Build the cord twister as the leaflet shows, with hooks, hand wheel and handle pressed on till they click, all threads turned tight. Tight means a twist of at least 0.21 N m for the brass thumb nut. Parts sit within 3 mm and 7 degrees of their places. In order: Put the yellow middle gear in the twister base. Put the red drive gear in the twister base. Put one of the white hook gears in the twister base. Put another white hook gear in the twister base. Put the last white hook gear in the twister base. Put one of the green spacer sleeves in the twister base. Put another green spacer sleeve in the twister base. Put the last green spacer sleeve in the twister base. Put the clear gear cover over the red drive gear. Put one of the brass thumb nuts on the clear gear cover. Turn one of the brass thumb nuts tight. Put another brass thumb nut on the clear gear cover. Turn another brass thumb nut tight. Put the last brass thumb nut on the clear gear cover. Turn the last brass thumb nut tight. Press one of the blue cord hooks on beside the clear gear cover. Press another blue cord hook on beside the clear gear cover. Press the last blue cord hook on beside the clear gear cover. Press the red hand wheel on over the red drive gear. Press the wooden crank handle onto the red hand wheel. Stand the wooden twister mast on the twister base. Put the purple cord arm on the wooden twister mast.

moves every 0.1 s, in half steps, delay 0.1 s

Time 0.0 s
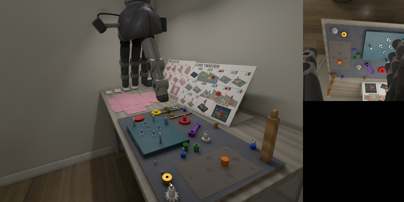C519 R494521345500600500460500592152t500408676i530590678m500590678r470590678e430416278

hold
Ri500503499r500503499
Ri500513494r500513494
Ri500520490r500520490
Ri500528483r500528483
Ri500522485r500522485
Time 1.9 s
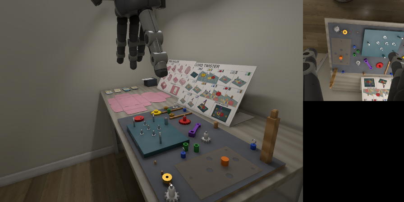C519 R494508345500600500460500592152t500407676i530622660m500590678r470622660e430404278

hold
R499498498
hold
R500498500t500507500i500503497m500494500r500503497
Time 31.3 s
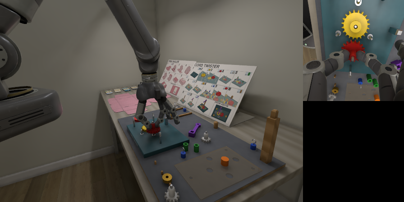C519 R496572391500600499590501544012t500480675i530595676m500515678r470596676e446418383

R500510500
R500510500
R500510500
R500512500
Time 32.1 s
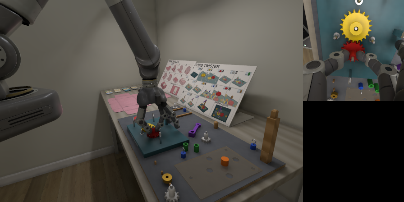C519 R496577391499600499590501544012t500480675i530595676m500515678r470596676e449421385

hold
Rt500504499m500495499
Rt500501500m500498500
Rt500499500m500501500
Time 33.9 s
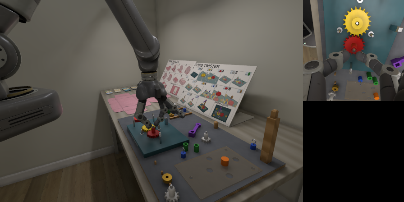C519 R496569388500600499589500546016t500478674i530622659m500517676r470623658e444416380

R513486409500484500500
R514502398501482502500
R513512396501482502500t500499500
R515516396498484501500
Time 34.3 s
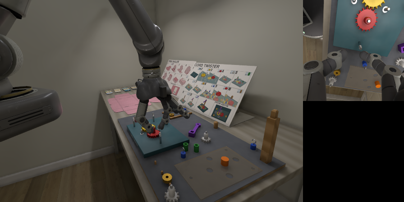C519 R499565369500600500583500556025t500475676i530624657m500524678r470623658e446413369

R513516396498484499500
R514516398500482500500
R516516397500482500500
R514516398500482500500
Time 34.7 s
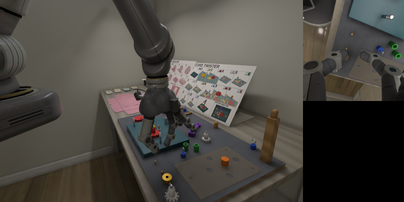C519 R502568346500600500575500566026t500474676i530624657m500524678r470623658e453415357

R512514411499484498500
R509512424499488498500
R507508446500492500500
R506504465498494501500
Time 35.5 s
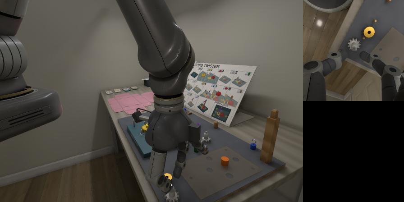C519 R506572321500600500564500577026t500474676i530624657m500524678r470623658e459419342

R501508502
R499518504
R499530504
R499536504t500504500m500496500e524520497
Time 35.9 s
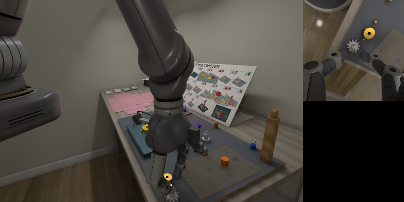C519 R506575322500600500564500577026t500474676i530624657m500524678r470623658e460420342

R499532502501500498500t500505500e520518496
R499522502t500505500m500495500e513512496
R498510501500500500500t500505500m500495500e507506496
R500502500t500505500m500495500e501502498
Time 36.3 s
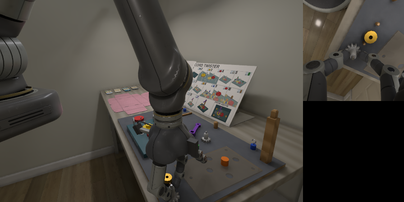C519 R506581323500600500564500577017t500479676i530624657m500519678r470623658e465424341

Rt500501500m500499500e499500498
Rt500503499i500497503m500495498r500499500
Rt500505498i500493506m500491497r500495505
R500492500m500492497r500491507
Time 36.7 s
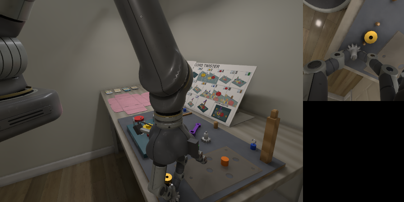C519 R506581323500600500564500577013t500481676i530624658m500517678r470621660e465424341

R500484500t500506498i500492506m500492497r500492506
R499472504500498500500i500492506r500492506
R497460511500496500500i500492506r500492505
R490450530500490500500i500492505r500492505
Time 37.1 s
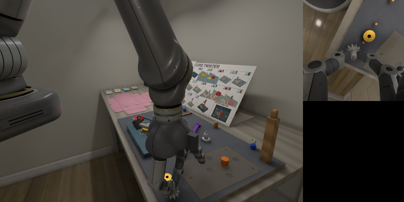C519 R506577323500600500563500577011t500482676i530614666m500516678r470612668e463422341

R482446553500484500500i500492505
R476456576500478500500i500492505r500493504
R473470591500472500500i500492505
R471484600501468502500
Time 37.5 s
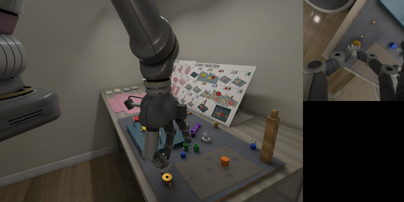C519 R501566336501600500552499585011t500482676i530604672m500516678r470603673e452414347

R468492603501466502500r500497502
R468496603500466500500
R468496603500468500500
R468498603501468502500r500500499
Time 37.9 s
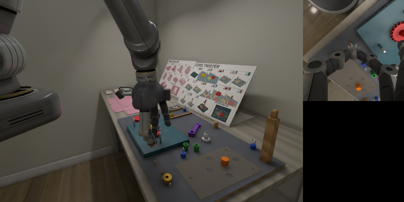C519 R494564359501600500528500596011t500482676i530600675m500516678r470599675e445410356

R470498603501468502500
R470496603502468499500
R470498598502468499500r500496501
R473506587501472502500
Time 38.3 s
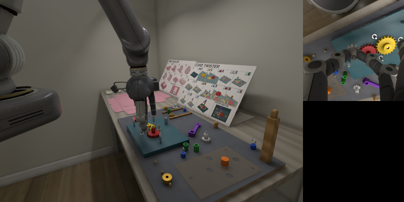C519 R487564382500600500504500600011t500482676i530599675m500516678r470599674e441409364

R481516570501478502500
R488522545502486499500
R493524519502494499500
R497516505
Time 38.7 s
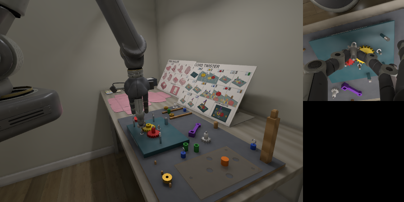C519 R483568395500600500489500599011t500482676i530599675m500516678r470595676e441411372

hold
hold
hold
hold
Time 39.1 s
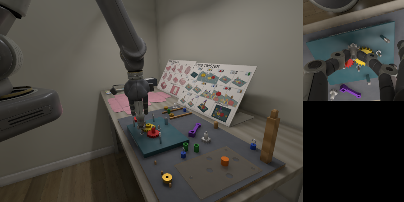C519 R483569395500600500489500599011t500482676i530599675m500516678r470595676e443412372

R499502498502502499500
R498504499502506499500
R497504497502508499500
R497506497501508498500
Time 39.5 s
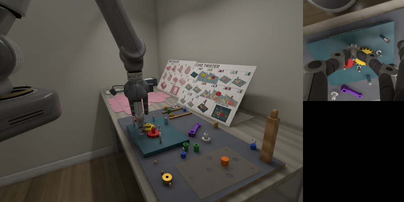C519 R483570395500600501492499600011t500482676i530599675m500516678r470595676e443412372

R499508498
R500510500
R501510502
R500510500
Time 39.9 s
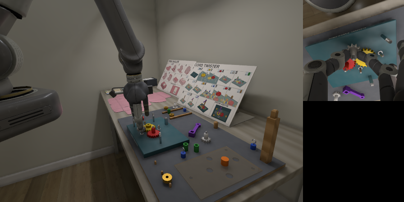C519 R482572394501600502495498600011t500482676i530599675m500516678r470595676e444413373

R500510500
R500512500
R500514500
R500514500
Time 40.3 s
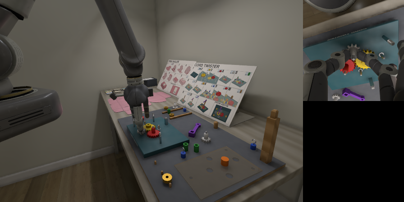C519 R482574395501600502495498600011t500482676i530599675m500516678r470595676e446414374

hold
R500502500
hold
hold
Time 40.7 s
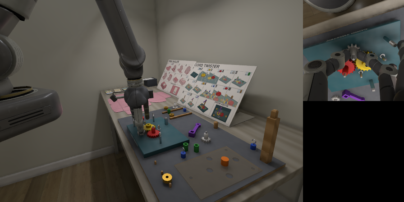C519 R482576394501600502495498600011t500482676i530599675m500516678r470595676e448416375

Rt500503499m500496499
Rt500499500m500499500
Rt500498500m500501500
Rt500497500m500503500
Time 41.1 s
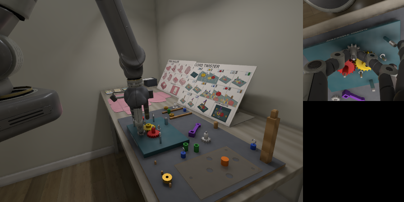C519 R482576394501600502495498600013t500481676i530599675m500517678r470595676e448416375

Rt500496500m500504500
Rt500495500i500507496m500505500r500508496
Ri500514491r500515492
Rt500497500i500514491m500503500r500522487
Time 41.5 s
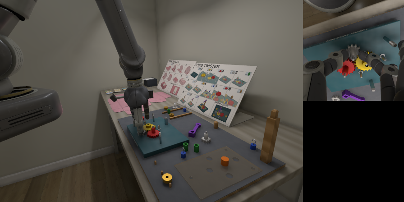C519 R482576395501600502495498600021t500477676i530603673m500521678r470599674e448416375

Ri500514490
Ri500513490r500512492
R500494500i500510492r500509493
R500484500
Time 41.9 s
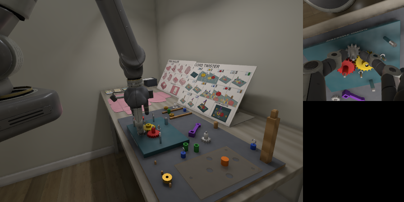C519 R482576395501600502495498600025t500475676i530620661m500523678r470619661e448416375

R506470498i500503497
R513456496r500502498
R533454492
R555462488
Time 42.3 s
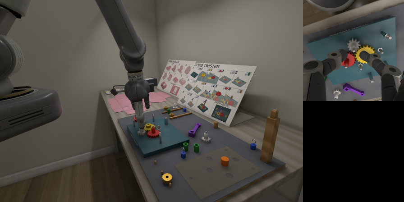C519 R485568394502600502495498600026t500474676i530624657m500524678r470624657e443412372

R575478486499500502500e519510494
R591494482
R599508482
R600514479
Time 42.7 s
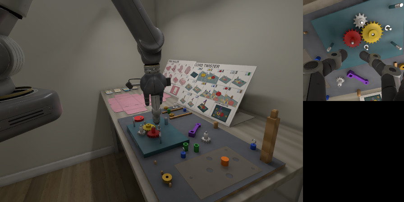C519 R502564391500600501495499600026t500474676i530625657m500524678r470624657e447414369

R598518480
R598518480
R598518480498500499500
R596518480
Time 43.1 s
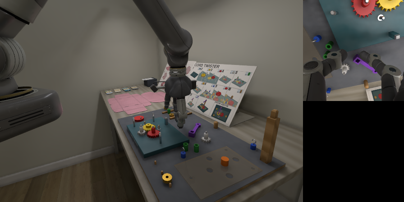C519 R524568386500600501495499600026t500474676i530625657m500524678r470624657e461423368

R589516482
R577514486
R559510489
R541506492500500500500
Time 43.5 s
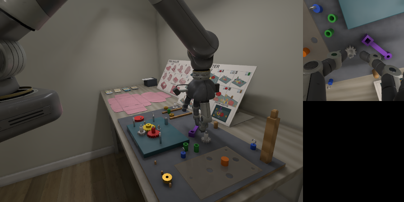C519 R543571383500600500495500600026t500474676i530625657m500524678r470624657e472434367

R524504495
hold
R500500500
hold
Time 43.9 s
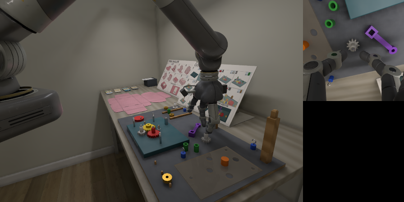C519 R547572382499600500495500600026t500474676i530625657m500524678r470624657e475438367

hold
R500508500
R498520501
R498532501499500498500
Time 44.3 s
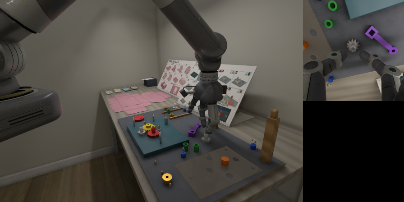C519 R547573382500600500495500600026t500474676i530625657m500524678r470624657e475438367

R498538499t500504500m500496500
R498532499t500505500m500495500
R500524500t500505500m500495500
R500512500t500505500m500495500
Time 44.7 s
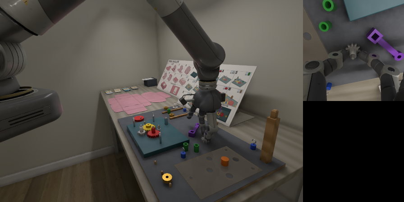C519 R547581382500600500495500600019t500478676i530625657m500520678r470624657e478442368

Rt500505500m500495500
Rt500503499i500498502m500495498r500499501
R500500500t500505498i500493506m500491496r500494505
Ri500493506r500493506
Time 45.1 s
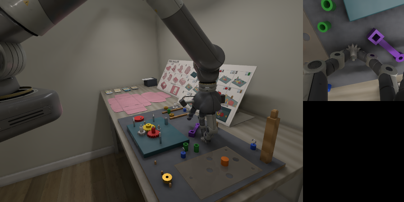C519 R547582382500600500495500600012t500481676i530624658m500517678r470624657e479442368

R500494500t500506498i500492506m500491497r500492506
R498484501i500492506r500492506
R493472504500498500500i500492506r500492506
R484464509500496500500i500492505r500492505
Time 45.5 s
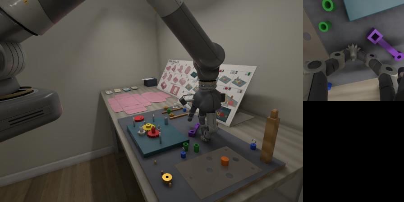C519 R547580382500600500495500600011t500481676i530614665m500516678r470614665e478441368

R461462518500494500500i500492505r500492505
R439462526500492500500i500492505r500492505
R423464535500488500500i500492505r500492505
R412468542501486502500i500492505r500492504
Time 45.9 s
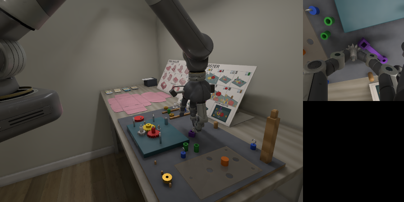C519 R537571387501600500489500599011t500482676i530604672m500516678r470605671e471433368

R408472543499486502500i500494503r500492504
R408474543498486501500
R410476541500486500500
R416484539501486502500i500498501r500498501
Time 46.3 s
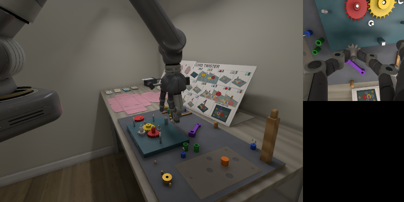C519 R516565396501600500478500598011t500482676i530597675m500516678r470596675e458422371

R430502533501488502500e468484518
R447520526501492502500
R469528515501496502500
R488526503
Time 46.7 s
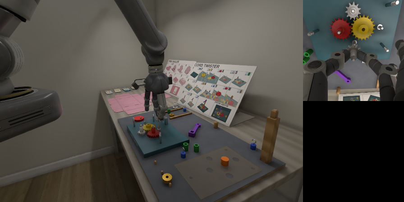C519 R502567402501600500471500596011t500482676i530596676m500516678r470595676e451417374

R498516501
hold
hold
hold
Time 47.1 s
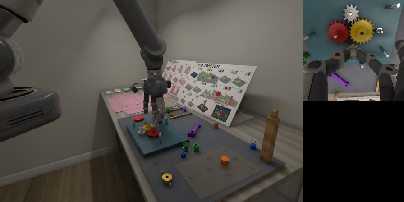C519 R501570403500600500471500596011t500482676i530596676m500516678r470595676e452419375

hold
hold
R499502498500496500500
R499506498500492500500
R499506498500492500500
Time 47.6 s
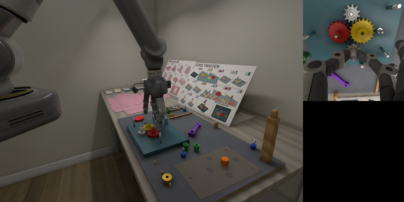C519 R501570402500600501469500595011t500482676i530596676m500516678r470595676e452419375

R499506498500494500500
R499508498
R500510500
R500510500
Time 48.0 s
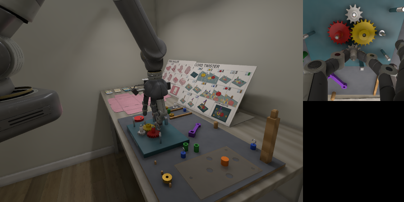C519 R501572402500600501465500594011t500482676i530596676m500516678r470595676e454420375

R500510500
R500510500
R500512500
R500514500
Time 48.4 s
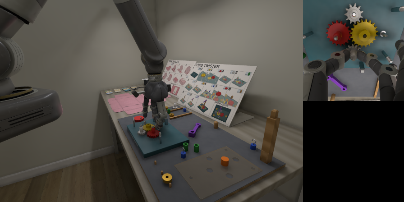C519 R501574402500600501465500594011t500482676i530596676m500516678r470595676e455421376

R500514500
hold
hold
R499500498
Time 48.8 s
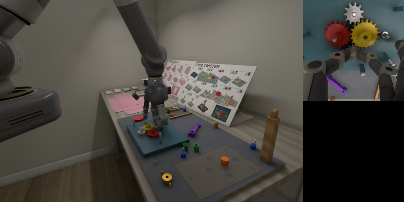C519 R501576402500600501465500594011t500482676i530596676m500516678r470595676e457423376

hold
hold
R500500500
Rt500503499m500496499
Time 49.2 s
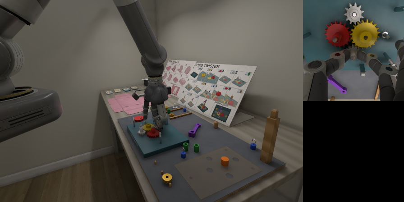C519 R501576402500600501465500594011t500482676i530596676m500516678r470595676e457423376

Rt500501500m500499500
Rt500498500m500501500
Rt500497500m500503500
Rt500496500m500504500
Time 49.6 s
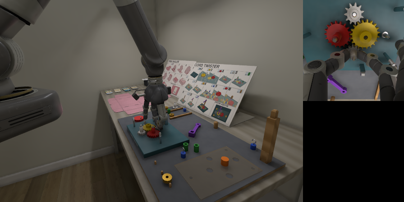C519 R501576402500600501465500594014t500480676i530596676m500518678r470595676e457423376

Rt500495500i500508496m500505500r500508496
Ri500517490r500517491
Rt500497500i500521487r500517490
Rt500498500i500519487r500516489
